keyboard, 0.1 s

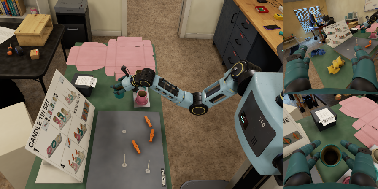R -89 796 874, -65 64 41, 54 1 84, 48, tips 19 -32 131, 19 32 131, -19 34 131, -19 -34 131. L 171 634 175, -83 16 53, 55 24 80, 112, tips 19 66 131, 19 -66 131, -19 -66 131, -19 66 131. Base. Camera 920, 3 70 71, 100 -5 0

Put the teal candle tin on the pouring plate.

R> d11 f1 w9 e4 middle 0 -1 0 ring 0 1 -1
